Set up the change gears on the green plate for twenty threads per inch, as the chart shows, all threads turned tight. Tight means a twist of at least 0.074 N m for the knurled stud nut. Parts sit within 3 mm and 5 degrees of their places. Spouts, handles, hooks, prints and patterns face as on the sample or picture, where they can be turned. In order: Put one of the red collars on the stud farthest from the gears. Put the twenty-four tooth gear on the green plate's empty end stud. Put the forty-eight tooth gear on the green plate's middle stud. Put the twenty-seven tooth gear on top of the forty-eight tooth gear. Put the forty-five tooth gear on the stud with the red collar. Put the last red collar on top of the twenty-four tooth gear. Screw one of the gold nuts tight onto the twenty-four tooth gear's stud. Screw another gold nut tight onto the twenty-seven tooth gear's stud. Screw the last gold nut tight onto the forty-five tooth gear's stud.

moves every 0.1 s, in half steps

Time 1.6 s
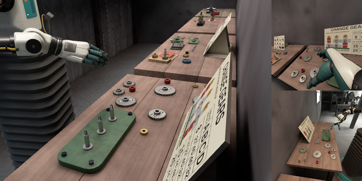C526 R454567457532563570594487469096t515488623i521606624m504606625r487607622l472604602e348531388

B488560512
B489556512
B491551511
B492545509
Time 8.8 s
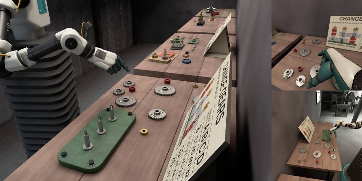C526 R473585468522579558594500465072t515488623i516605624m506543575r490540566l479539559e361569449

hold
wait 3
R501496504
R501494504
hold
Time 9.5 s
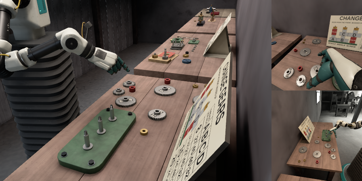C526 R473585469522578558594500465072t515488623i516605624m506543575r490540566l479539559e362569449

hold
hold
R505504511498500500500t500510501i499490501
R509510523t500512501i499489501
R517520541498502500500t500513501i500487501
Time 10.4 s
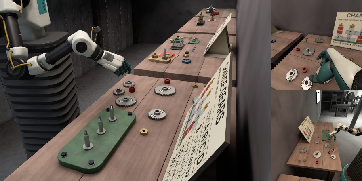C526 R480593482522580555593500464039t515509624i515584625m506543575r490540566l479539559e372584475

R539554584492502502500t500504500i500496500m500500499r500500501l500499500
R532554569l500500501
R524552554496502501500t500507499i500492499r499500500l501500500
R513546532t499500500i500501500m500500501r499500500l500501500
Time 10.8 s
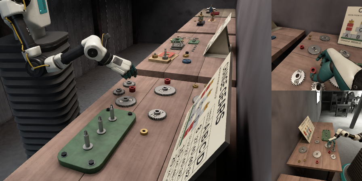C526 R487604496521583552593500463031t515515624i515578625m506543574r490540566l479539560e378589497

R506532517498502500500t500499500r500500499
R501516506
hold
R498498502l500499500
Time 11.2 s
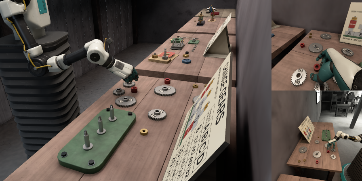C526 R488609498521583551593499462032t515514624i515580625m506543574r490540566l478540559e379589500

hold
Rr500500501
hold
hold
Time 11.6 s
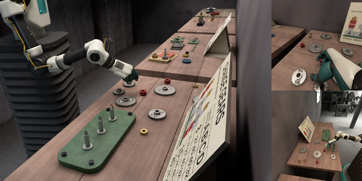C526 R488609498522583551593499462033t515514624i515580625m506543574r490540566l478539559e379589500

R505492497500502500500
R512488491500504500500
R529494481500512500500
R541508473500518500500
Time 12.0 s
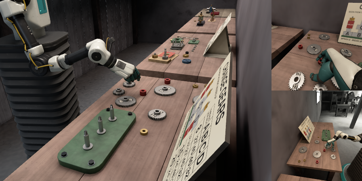C526 R490608496523583551591500459033t515514624i515580625m506543574r490540566l478539559e381588500

R548524469500520500500
R545530470500520500500
R530528479498514500500
R516522488498508498500
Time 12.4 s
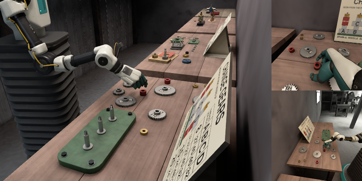C526 R499614490529583547585500448033t515514624i515580625m506543574r490540566l478539559e387586499

R503512497
hold
hold
hold
hold
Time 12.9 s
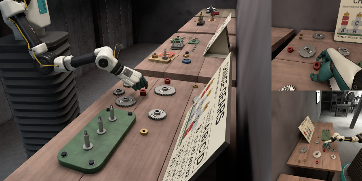C526 R500616489530583547585499447033t515514624i515580625m506543574r490540566l478539559e387586499

R505490497
R510484492
R516490488
R514502489
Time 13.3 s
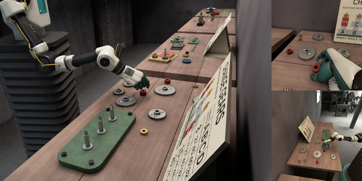C526 R502614488530583547585499447033t515514624i515580625m506543574r490540566l478539559e389585498

R508506492
R503500495500502500500
R498498500
hold
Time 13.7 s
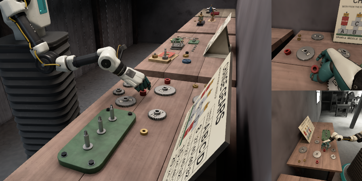C526 R503615487530583547585499447033t515514624i515580625m506543574r490540566l478539559e390585497

hold
hold
hold
R497496503
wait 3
R498506502
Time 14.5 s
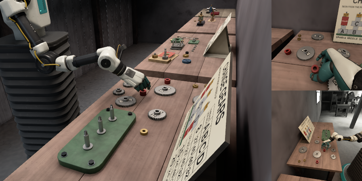C526 R503615487530583547585500447033t515514624i515580625m506543574r490540566l478539559e390585498

R498514502
R498522502502500500500
R498522502
R498520502
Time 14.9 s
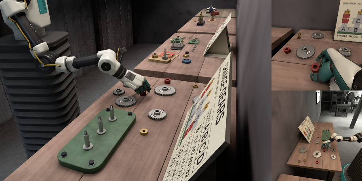C526 R503620487530583548585500447033t515514624i515580625m506543574r490540566l478539559e390585498

R498514502
hold
R498500502
hold
hold
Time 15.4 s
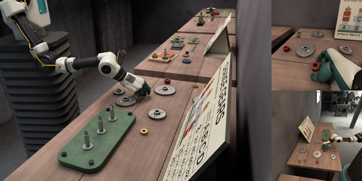C526 R503622487530583548585500447033t515514624i515580625m506543574r490540566l478539559e389585498

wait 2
Rt500505500i500495500
hold
Rt500505500i500495500
Rt500504500i500495500
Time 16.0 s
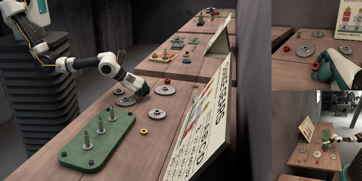C526 R503622487530583548585500447025t515519624i515575625m506543574r490540566l478539559e390585498

Rt500504500i500495500
Rt500504500i500495500
Rt500504500i500495500
Rt500504500i500495500
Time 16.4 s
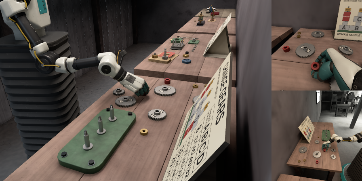C526 R503622487530583548585500447018t515523624i515569625m506543574r490540566l478539559e390585498

Rt500504500i500495500
Rt500501500i500498500
Rt500507498i501492498m500500499r500500498l501501499
Rt501515496i502486495m500500497r500500497l501501497
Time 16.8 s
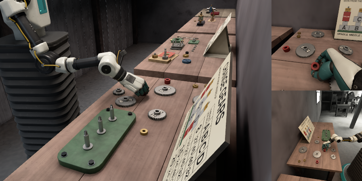C526 R503622487530583548585500447017t515524625i515568626m506543574r490540566l478539559e390585498

Rt501519495i502482494
Rt502518495m500500497r500500497l501500497
R498494502t502518495m500500497r500500497
R498482502i503483495m500500497l500500498
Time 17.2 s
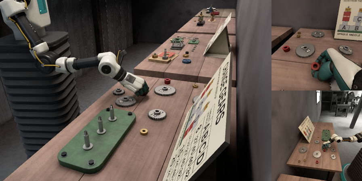C526 R503622487530583548585500447015t515525624i515566625m507544570r490540562l479539556e389585498

R498464500m500500497r500500497l500500498
R498436498
R494412493500502500500m500500497r500501497l500501498
R485398477500510500500
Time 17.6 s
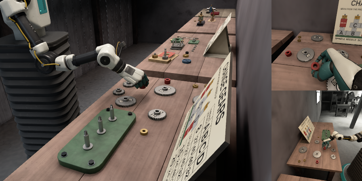C526 R502609486531583547584500446015t515525624i515567625m507544567r490540559l479540553e390585497

R474402455500520502500m500500497r500501498l500501498
R459426427500530502500
R451452408500536500500m500501498r500501498l500501499
R444478396500540500500
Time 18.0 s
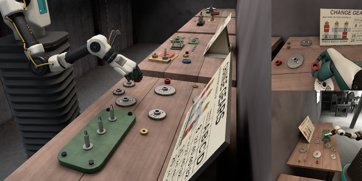C526 R495597471539583540571500430015t515525624i515567625m507544564r490541557l478541552e386585489

R446490395500542500500
R447494397500542500500m500501499r499501499l500501499
R447494397498544500500
R447494397498544500500
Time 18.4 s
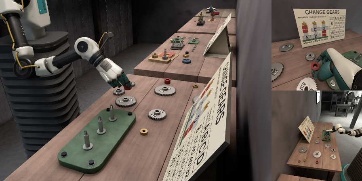C526 R485596449549583527548500412015t515525624i515567625m507545563r490542556l478542551e376584476

R449494399500542500500
R447494397500542500500
R446494395500544500500
R449496397498544500500
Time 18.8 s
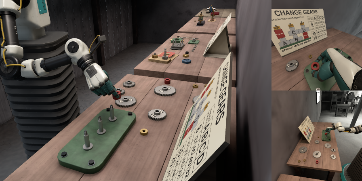C526 R476596428555583512521501402016t515525624i515567625m507545563r490542556l478542551e368579463

R449494397498544500500
R449494399500542502500
R449494399500542500500
R451494396500544500500
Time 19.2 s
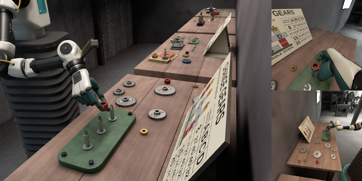C526 R466595407556583496493501400016t515525624i515567625m507545563r490542556l478542551e364572453

R451496398498544500500
R455498406500540500500
R460504419500534500500
R471508443500526500500
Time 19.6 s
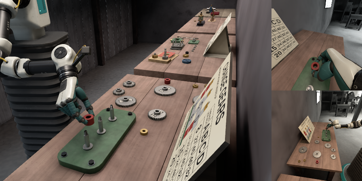C526 R458596390554583484470501405016t515525624i515567625m507545563r490542556l478542551e364567447

R482510465498516502500
R491508486498508502500
hold
hold
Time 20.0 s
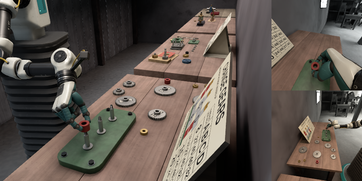C526 R456598385551583479463500407016t515525624i515567625m507545563r490542556l478542551e365567447

hold
hold
R501504504
R501512504
R501520504
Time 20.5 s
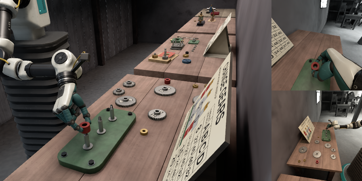C526 R456600385551583479463500407016t515525624i515567625m507545563r490542556l478542551e366568448

R500520502
R498520502t503518496r500501500
R498522502
R499526504
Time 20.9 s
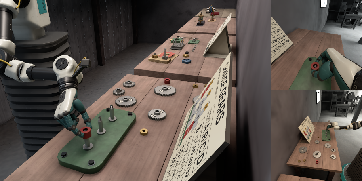C526 R456605385551583479463500407016t515525624i515567625m507545563r490543556l478542551e366569450

R498530502
R500532502
R500532502
R500526502
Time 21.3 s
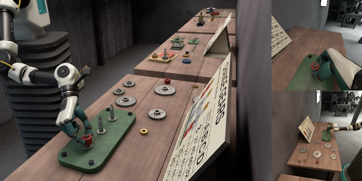C526 R456612385551583479463500407015t515526624i515567625m507545563r490543556l478542551e367572453

R498520502
R498514502
R500510502
R500504502
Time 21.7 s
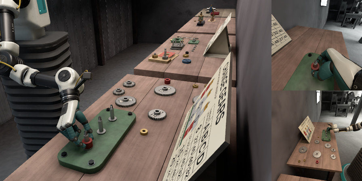C526 R456615385552583479463500407015t516526624i515567625m507545563r490543556l478542551e368573455

hold
R498502502
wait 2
Rt501509498i501491498
R500500502t499500500i500499500
Rt500498500i500502500
R500498502t500496500i500504500
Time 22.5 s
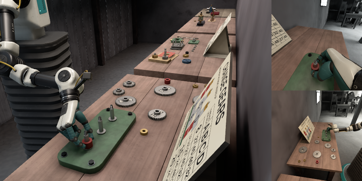C526 R456615385552583479463500407019t516523625i515569625m507545563r490543556l478542551e368573455

R501490504t500493500i500508500m500499503r500499502l500499501
R501478504i500508500m500499506r500497504l501497503
R498460502i500505500r500499505l501498506
R498446502i500501500m500500506r500499503l501499504
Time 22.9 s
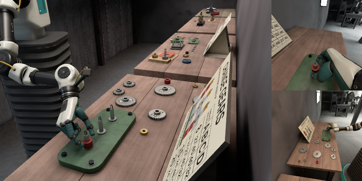C526 R456611385551583479463500407028t515517625i515576625m507544568r490541560l478540555e368572454

R499436504m500500505r500501504l500500502
R500438510m500499505l500500502
R501452516r500501503
R502472518t500501500r500500502
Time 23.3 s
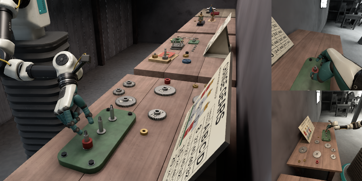C526 R456601387551583479463500407028t516517625i515576625m507543574r490542564l478540557e366569450

R501488514l500500502
Rr500499501
Rr500499501
hold
Rr500499501l501499501
Rt500499500i500502500
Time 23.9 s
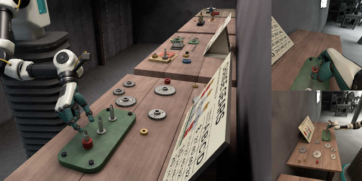C526 R456600388551583479463500407027t516518625i515576625m507543574r490540566l478539559e365569450

Rt499493501i499509501
Rt499482501i499519501
Rt500475499i500524499
Rt500477497i501520497
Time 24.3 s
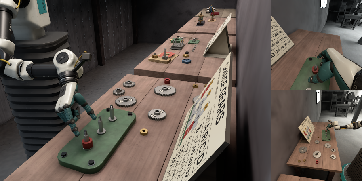C526 R456600388551583479463500407058t515498625i515598626m507543574r490540566l479539560e365569450

hold
hold
Ri500502500
hold
hold
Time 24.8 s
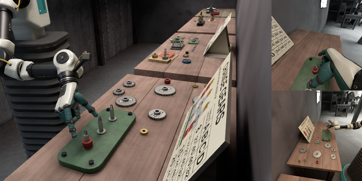C526 R456600388551583479463500407072t515488623i515606624m507543574r490540566l479539560e365569450

R501498514500496500500t500514502i500485502
R504500526500490500500t501517499i500483500
R508502545498480500500t500517497i500485497
R509504559498472502500t500512490i500488486
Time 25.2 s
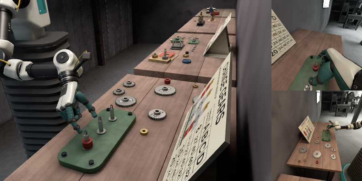C526 R457601391552583481466500406050t515502623i515590625m507543574r490540566l479539560e363570450

R511506577498466502500t501512485i501488484
R513506585498462502500t501510487i501490487
R516506591498460502500t500503496i500500499
R516508591499458504500t499504499i500498500m500500499r500500499l500500499
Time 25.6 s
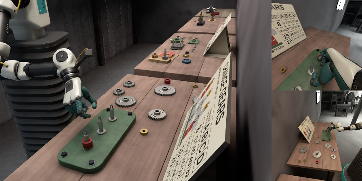C526 R460602408554584494492498400029t516516608i516577609m507543574r490540566l479539560e357572453

R516508591499458504500t500503498i500497499m499500500r500500501l500501500
R515508589499458504500r500500501l500501500
R517508588498460502500m500500501r500500501l500500501
R516510591498458502500i500500499
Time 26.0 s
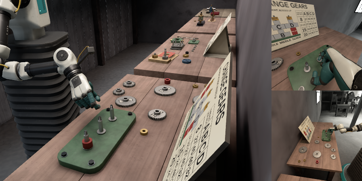C526 R462605426551586508520497402024t516519607i516574608m506543574r490540567l479540560e353577458

R516508591498460502500
R516508593499458504500
R518508592499458504500
R517508588498458502500
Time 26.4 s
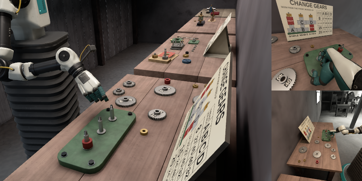C526 R465607444545587520546497411024t516519606i516574607m506543574r490540567l478539560e353582466

R518508590498458502500
R516508591499458504500
R516508591499460504500
R515508589499460504500
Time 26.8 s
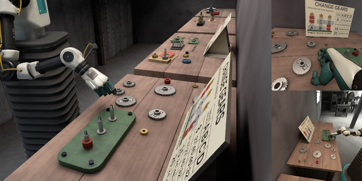C526 R468609461536588531569497427024t516519606i516574607m506543574r490540567l478539560e356586476

R518508590498458502500
R518508592498458502500
R516512591499460504500
R516516591499460504500
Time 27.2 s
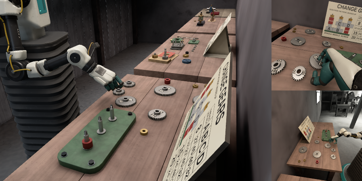C526 R471611479524589538586498449024t516519606i516574607m506543574r490540567l478539560e361590487

R514522583499462504500
R514528573498466502500
R509530549500478502500
R504528528500488500500
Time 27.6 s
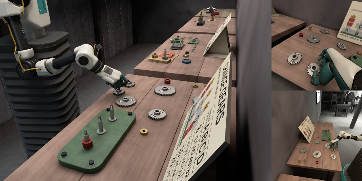C526 R473617493514590542595500469024t516519606i516574607m506543574r490540567l478539560e366591496

R500518510500496500500
hold
hold
hold
hold
